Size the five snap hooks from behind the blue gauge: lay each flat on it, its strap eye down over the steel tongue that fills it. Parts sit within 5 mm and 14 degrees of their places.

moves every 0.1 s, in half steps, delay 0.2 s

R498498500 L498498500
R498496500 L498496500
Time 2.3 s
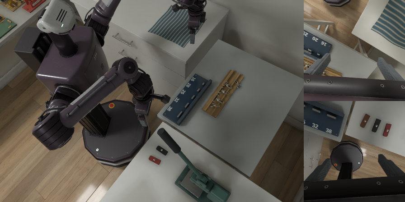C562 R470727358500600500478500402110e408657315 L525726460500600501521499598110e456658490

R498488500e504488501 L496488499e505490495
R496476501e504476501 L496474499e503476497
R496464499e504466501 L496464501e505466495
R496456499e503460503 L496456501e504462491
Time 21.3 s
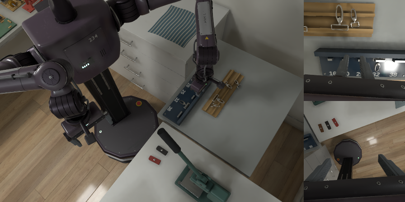C562 R432682321500600500421500439110e357612327 L532760397498600502433501425024e528661463

L610502541502504501500
L606508540503502502500
L602512539503502502500
L587510532
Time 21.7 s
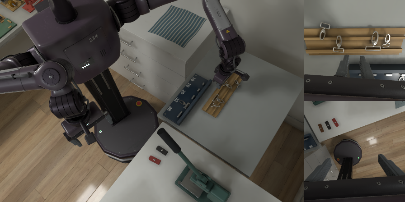C562 R432682321500600500421500439110e357612327 L557760406496600504432500427024e528660464

L561506523501502498500
L534504514
L512500507
L500498503
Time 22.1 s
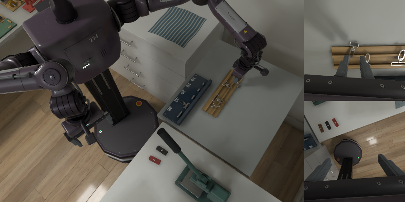C562 R433682321500600500421500439110e357612327 L577763413494600505431500428024e529662455

hold
R497500500
hold
hold
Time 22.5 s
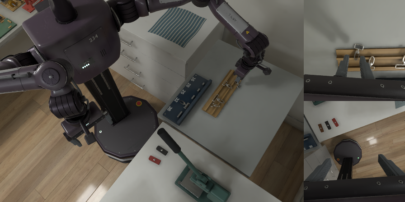C562 R432682321500600500421500439110e357612327 L579763414494600506430500428024e529663454

hold
hold
L494496501
hold
L496496502
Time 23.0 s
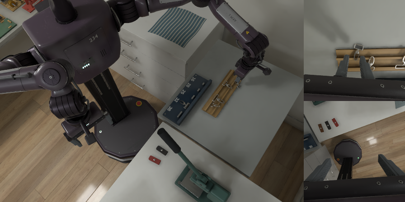C562 R432682321500600500421500439110e357612327 L579763414494600506430500428024e529663454

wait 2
L496502499498498499500
L495510496497496495500
L495520496493496492500
L494528495493496492497
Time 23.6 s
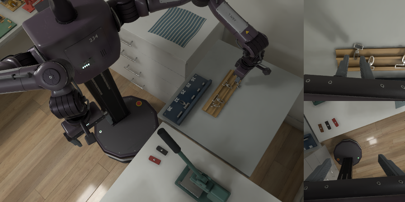C562 R432682321500600500421500439110e357612327 L578764414495600505431500428024e529663454

L495524496495496493500
L497516498
L497512500
L497506500500500500497
